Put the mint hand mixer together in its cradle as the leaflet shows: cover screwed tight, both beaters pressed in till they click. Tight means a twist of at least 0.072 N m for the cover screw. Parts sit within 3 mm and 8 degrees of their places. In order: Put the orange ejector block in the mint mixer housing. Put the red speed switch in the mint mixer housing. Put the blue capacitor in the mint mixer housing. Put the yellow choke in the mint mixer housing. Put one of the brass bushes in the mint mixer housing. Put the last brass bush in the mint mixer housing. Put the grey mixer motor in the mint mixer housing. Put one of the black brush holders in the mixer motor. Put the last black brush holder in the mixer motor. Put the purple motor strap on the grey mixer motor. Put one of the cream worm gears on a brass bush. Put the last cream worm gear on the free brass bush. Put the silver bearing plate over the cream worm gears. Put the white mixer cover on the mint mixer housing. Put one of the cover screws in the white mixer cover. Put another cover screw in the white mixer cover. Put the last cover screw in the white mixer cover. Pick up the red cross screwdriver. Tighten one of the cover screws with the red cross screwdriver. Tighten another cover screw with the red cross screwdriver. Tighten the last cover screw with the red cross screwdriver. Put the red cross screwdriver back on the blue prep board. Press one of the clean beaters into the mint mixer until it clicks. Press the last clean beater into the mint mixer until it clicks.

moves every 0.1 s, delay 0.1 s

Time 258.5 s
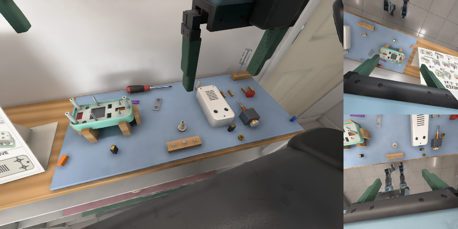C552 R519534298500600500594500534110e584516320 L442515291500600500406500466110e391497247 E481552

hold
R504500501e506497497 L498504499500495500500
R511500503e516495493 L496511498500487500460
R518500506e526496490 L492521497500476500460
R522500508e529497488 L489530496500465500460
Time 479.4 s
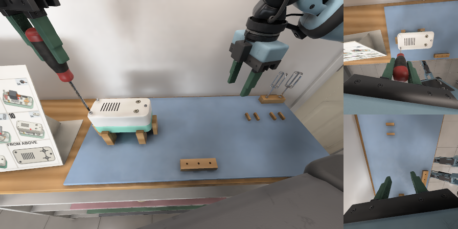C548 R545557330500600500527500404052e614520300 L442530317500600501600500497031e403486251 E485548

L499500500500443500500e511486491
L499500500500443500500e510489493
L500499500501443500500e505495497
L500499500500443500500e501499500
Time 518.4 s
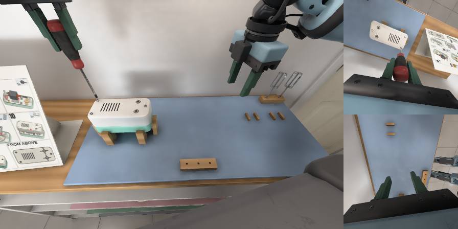C548 R545558330500600500527500404052e614521301 L441530331500600501407501462031e406502267 E485548

L499499500499443499500
L499500500499443500500
L500500500500443500500e503490495
L501500500500443500500
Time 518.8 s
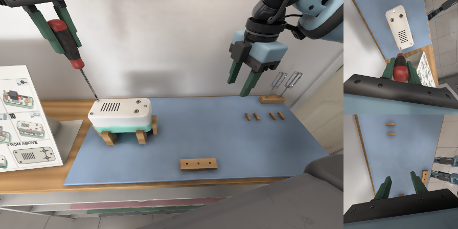C548 R545558330500600500527500404052e615521300 L441531331501600500468500405031e407499266 E485548

L500500500500445500500
L500500500499447500500
L500499500499447500500
L500499500500445500500
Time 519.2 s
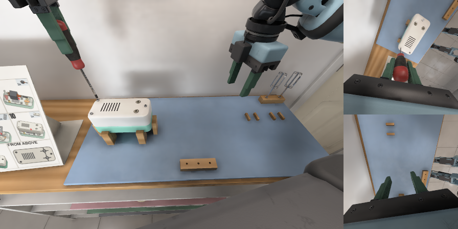C548 R545558330500600500527500404052e614521300 L441531331501600500547499412031e408496265 E485548

L500500500500444500500
L500500499499443500500
L499500500499442500500
L500500500500443500500e505490494
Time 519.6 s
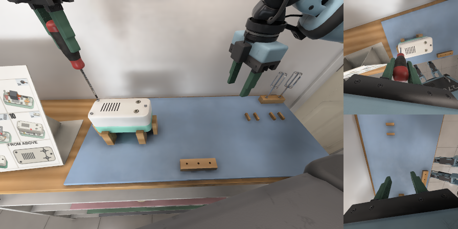C548 R545558330500600500527500404052e614521300 L441530331501600500597499477031e409493263 E485548

L500500500500443500500
L500499500499443500500
L500499500499443500500e508490495
L500500500499443500500
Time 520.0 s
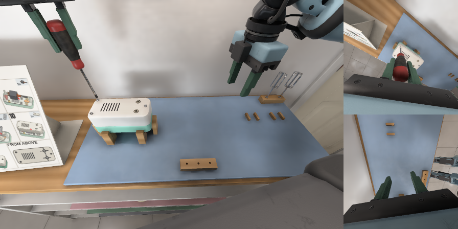C548 R545558330500600500527500404052e614520300 L441531332502600500581499559031e412489261 E485548

L500499500500444500500
L500500500500445500500
L500504499499462500500
L500510499
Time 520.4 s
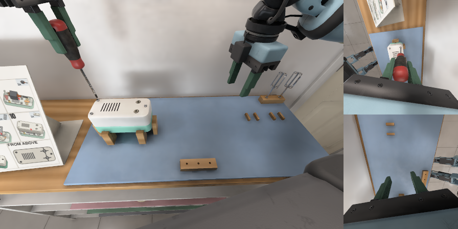C548 R545558330500600500527500404052e614521301 L441531332502600501513499599031e415486259 E485548

L500509500500517500500e491508504
L500506501500543500500
L499506501500555500500
L499506501500558500500
